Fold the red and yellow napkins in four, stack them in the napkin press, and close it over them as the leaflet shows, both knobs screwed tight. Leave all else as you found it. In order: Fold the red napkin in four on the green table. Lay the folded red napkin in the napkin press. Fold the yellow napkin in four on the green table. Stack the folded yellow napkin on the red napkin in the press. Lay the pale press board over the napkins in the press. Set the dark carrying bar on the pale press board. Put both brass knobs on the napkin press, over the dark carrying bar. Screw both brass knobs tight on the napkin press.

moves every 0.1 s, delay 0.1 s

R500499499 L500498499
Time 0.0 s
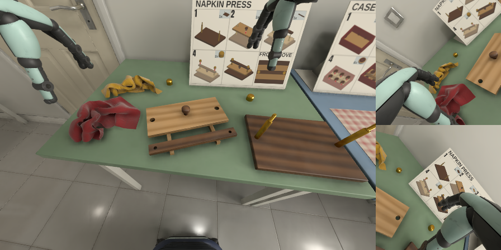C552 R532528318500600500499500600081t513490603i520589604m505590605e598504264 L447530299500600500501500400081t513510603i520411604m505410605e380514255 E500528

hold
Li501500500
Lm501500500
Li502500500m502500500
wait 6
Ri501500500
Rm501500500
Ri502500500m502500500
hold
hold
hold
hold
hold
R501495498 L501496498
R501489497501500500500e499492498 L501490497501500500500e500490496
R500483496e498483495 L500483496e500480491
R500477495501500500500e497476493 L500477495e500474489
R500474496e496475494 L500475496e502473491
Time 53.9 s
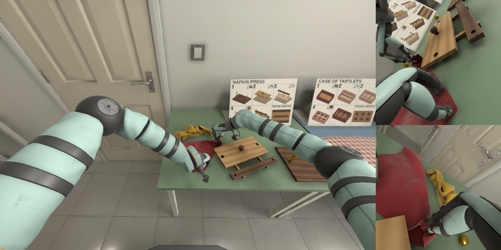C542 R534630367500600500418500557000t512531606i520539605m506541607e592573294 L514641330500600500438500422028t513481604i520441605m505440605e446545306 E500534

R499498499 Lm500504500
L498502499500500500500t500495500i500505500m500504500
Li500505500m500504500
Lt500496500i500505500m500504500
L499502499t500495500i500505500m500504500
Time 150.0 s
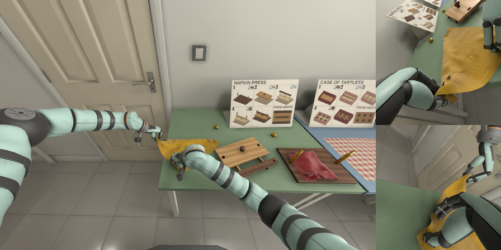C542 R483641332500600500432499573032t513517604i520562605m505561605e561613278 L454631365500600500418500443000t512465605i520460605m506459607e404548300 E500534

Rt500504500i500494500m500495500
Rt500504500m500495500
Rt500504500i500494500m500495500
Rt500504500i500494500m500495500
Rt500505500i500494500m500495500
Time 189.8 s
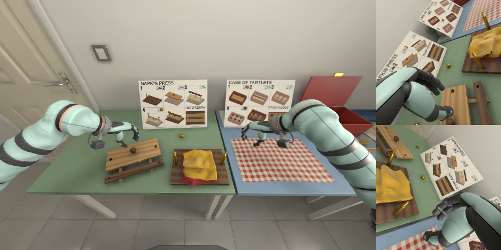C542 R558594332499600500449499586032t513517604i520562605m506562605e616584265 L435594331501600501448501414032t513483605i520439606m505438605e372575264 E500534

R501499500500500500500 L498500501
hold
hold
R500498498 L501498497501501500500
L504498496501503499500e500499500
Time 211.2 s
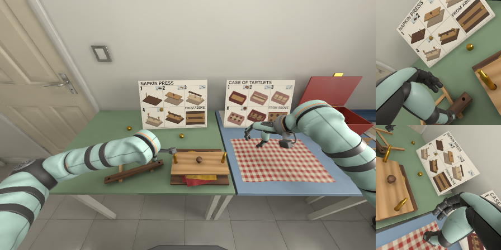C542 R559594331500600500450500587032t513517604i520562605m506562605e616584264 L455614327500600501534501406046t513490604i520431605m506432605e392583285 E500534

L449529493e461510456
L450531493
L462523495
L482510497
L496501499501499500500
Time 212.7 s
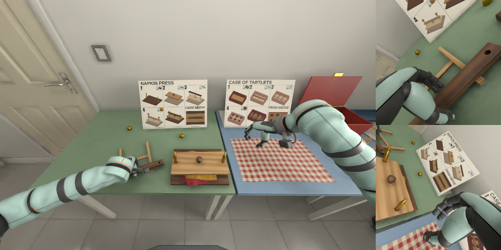C542 R559594331500600500450500587032t513517604i520562605m506562605e616584264 L435638325500600500536500407046t513490604i520431605m506432605e379591264 E500534

L500499499
Lt500497500i500503500m500503500
Lt500495500i500505500m500505500
Lt500495500i500505500m500505500
Lt500495500i500505500m500505500
Lt500496500i500505500m500505500
Lt500496500i500505500m500505500
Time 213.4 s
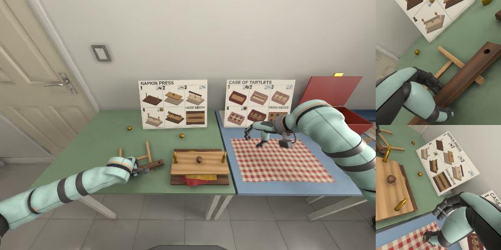C542 R559594331500600500450500587032t513517604i520562605m506562605e616584264 L435638325500600500536500407034t513484604i520437605m506438605e379591264 E500534

Lt500496500i500505500m500505500
Lt500496500i500505500m500505500
Lt500496500i500505500m500505500
Lt499500500i500501500m500501500
Lt500494499i500502500m500502499
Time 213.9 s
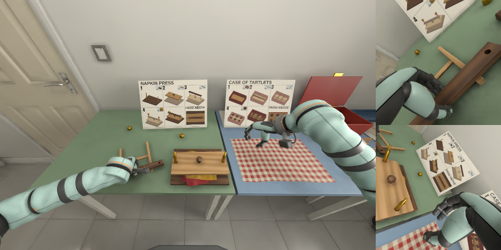C542 R559594331500600500450500587032t513517604i520562605m506562605e616584264 L435638325500600500536500407026t513482605i520443606m506443606e379591264 E500534

Lt501489498i499504499m500504498
Lt501485496i499506498m499506497
hold
Lt501485496i499508498m499508497
Lt501486497m500508498
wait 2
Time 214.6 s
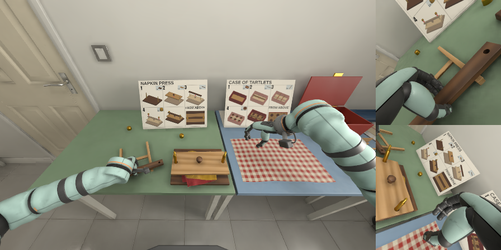C542 R559594331500600500450500587032t513517604i520562605m506562605e616584264 L435638325500600500536500407023t513480604i520444605m505444605e379591264 E500534

hold
hold
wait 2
L502482500
L505464500
L512451500e504482521
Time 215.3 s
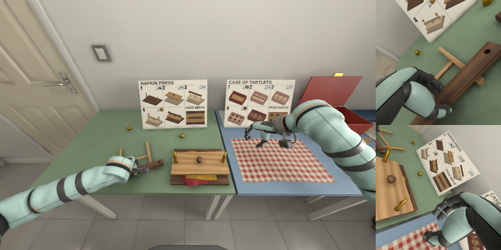C542 R559594331500600500450500587032t513517604i520562605m506562605e616584264 L435635325500600500536500407023t513480605i520444605m505444605e379590265 E500534

L519445501e510478530
L527448503499502500500
L536457504499504500500
L546472505500507500500
L554485506500509500500
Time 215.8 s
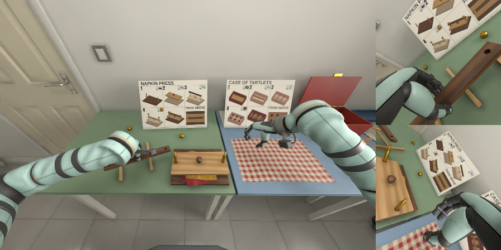C542 R559594331500600500450500587032t513517604i520562605m506562605e616584264 L448610327500600500533500406023t513480605i520444605m505444605e386580281 E500534

L560492506500511500500e548504532
L563496506500512500500e552509526
L564498506500512499500e554510521
L563498505500512499500e553509516
L560500505501511499500
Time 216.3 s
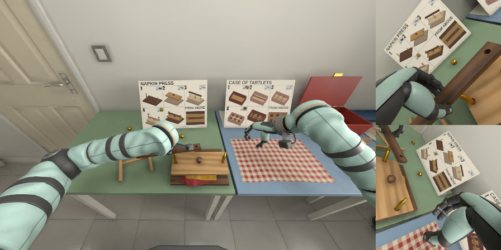C542 R559594331500600500450500587032t513517604i520562605m506562605e616584264 L480606331499600499513500401023t513480605i520444605m505444605e412580298 E500534

L556501505501509499500
L546505504500506499500
L534508503501503498500
L518505501
L504501500
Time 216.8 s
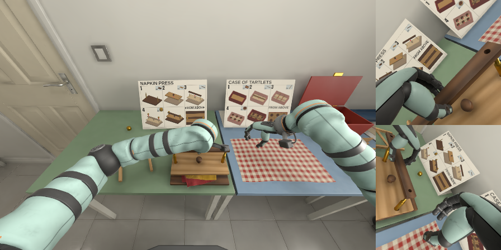C542 R559594331500600500450500587032t513517604i520562605m506562605e615584264 L508608334499600500499500400023t513480605i520444605m505444605e436582301 E500534

hold
L498499499
hold
hold
L498501499
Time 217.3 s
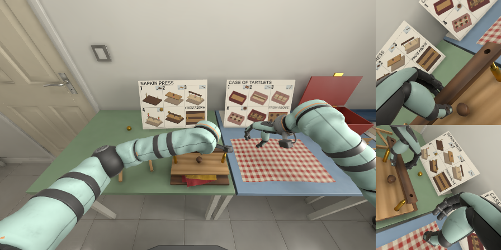C542 R559594331500600500450500587032t513517604i520562605m506562605e616584264 L510609334500600500499500400023t513480605i520444605m505444605e437582301 E500534

L497503499500501501500
L497504499
L497504499
hold
hold
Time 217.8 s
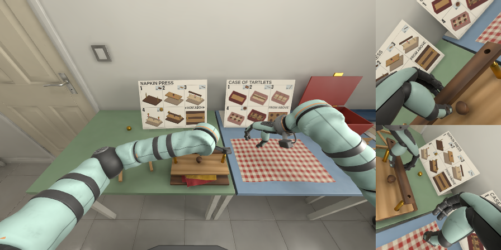C542 R559594331500600500450500587032t513517604i520562605m506562605e616584264 L509611334499600500498500400023t513480605i520444605m505444605e436583301 E500534

hold
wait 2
L498498498
hold
L498498499500500501500
hold
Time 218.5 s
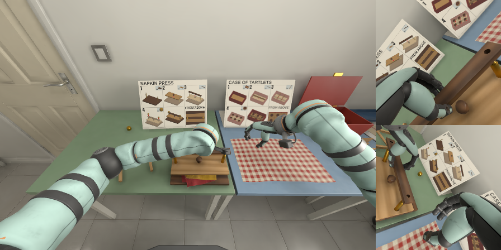C542 R559594331500600500450500587032t513517604i520562605m506562605e616584264 L509612334499600500498500400023t513480605i520444605m505444605e436584301 E500534

hold
L500499499500500499500
L500499499500499499500
L499500499
L499501499500499500500
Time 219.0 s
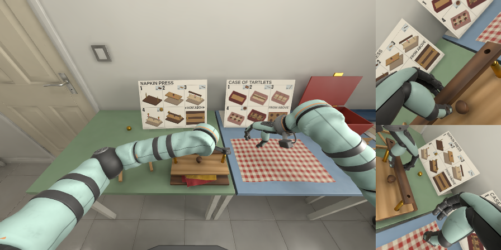C542 R559594331500600500450500587032t513517604i520562605m506562605e616584264 L509612334499600500499500400023t513480605i520444605m505444605e436584301 E500534

L499501499
L499500498500501499500
hold
L499499499500501500500
L499501499
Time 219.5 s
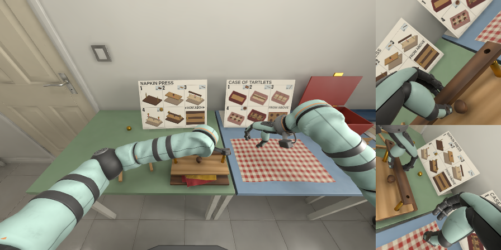C542 R559594331500600500450500587032t513517604i520562605m506562605e616584264 L509613334499600500498500400023t513480605i520444605m505444605e436584300 E500534

L499502499
L499504499500499500500
L499506499
L499504499
hold
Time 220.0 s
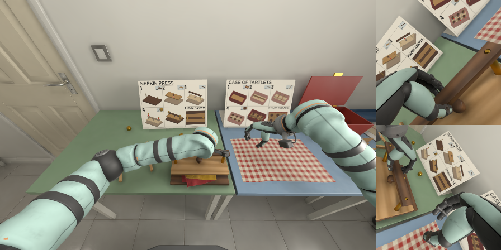C542 R559594331500600500450500587032t513517604i520562605m506562605e616584264 L509616334499600499499499400023t513480605i520444605m505444605e436586300 E500534

hold
hold
L499502498
L499506498
L499504499
hold
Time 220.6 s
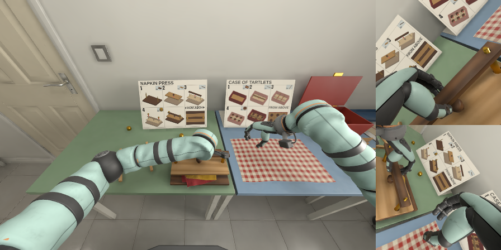C542 R559594331500600500450500587032t513517604i520562605m506562605e616584264 L509618334499600499499499400023t513480605i520444605m505444605e436587299 E500534

hold
Lt501489497i499505498m500505498
Lt500496499i500502499m500502499
Lt500501500i500499500m500499500
Lt500501500i500499500
Lt500502500i500498500m500498500
Lt500502500i500497500m500497500
Lt500505500i500494500m500493500
Lt500505500i500493500m500492500
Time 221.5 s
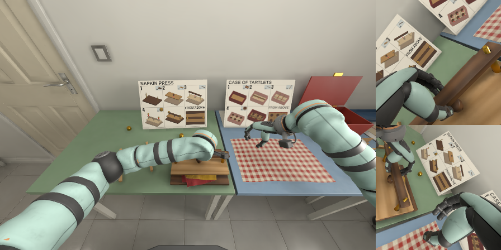C542 R559594331500600500450500587032t513517604i520562605m506562605e616584264 L509618334499600500499499400031t513484605i520440605m506440605e436587299 E500534

hold
Lt500501500i500497500
hold
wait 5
L499494499t500502500i500497500m500498500
L495477499500501500500t500503500m500497500
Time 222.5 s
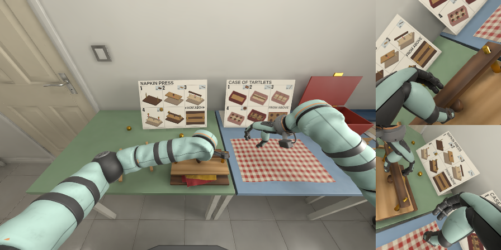C542 R559594331500600500450500587032t513517604i520562605m506562605e616584264 L509618334499600499499499400040t512487605i520435605m506434605e436586299 E500534

L488461498500502500500i500497500
L471466498500505500500
L455479497500509500500
L445487497500510500500
L443490497500511500500
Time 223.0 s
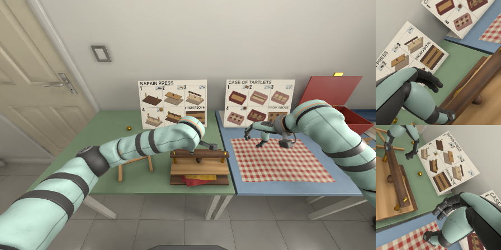C542 R559594331499600500450500587032t513517604i520562605m506562605e615584264 L494604333499600500489500401046t512490605i520432605m506431605e417582299 E500534

L443491497500511500500
L443490497500511500500e447502472
L443490497499511500500e450501467
L443491497499511500500e453497465
L442490498500511500500e457495463
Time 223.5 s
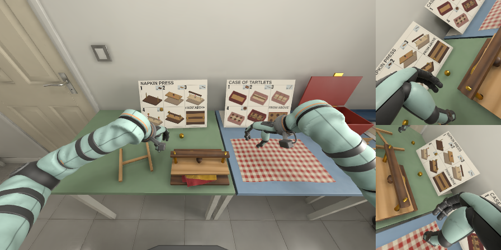C542 R559594331500600500450500587032t513517604i520562605m506562605e616584264 L463599332501600500468500405046t512490605i520431605m506431605e388582282 E500534

L443490498500511500500e462494461
L444490497500510500500e468492462
L448491497500510501500e475493466
L468494498
hold
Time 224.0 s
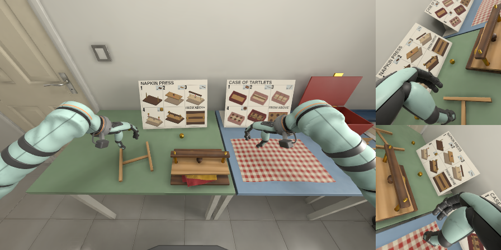C542 R559594331500600500450500587032t513517604i520562605m506562605e616584264 L434594331501600500450501413046t512490605i520431605m506431605e373578264 E500534

L500499500
hold
L500499499
hold
B501503500
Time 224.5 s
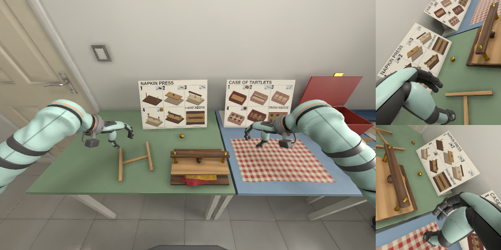C542 R559594331500600500450500587032t513517604i520562605m506562605e616584264 L433594331500600500450500413046t512490605i520431605m506431605e372578264 E500534

B502513500
B504527500
L494500500500501499500 B506539499
B507549499
B508556500
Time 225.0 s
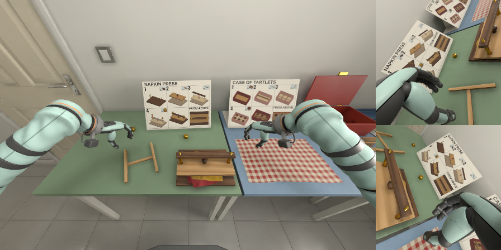C542 R558594332499600500450500587032t513517604i520562605m506562605e611584266 L432594332500600500450500414046t512490605i520431605m506431605e367578264 E500534

L499499498 B509559500
B509558499
B508553499
B507545500
B506536500
